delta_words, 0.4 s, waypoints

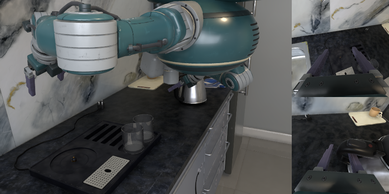R 125 414 1228, -58 57 58, 71 0 71, 46. L -290 194 670, -37 71 60, 67 -24 70, 80. Camera 515, -2 35 94, 100 5 0

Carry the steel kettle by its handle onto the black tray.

R right 0 close 46 L right 0
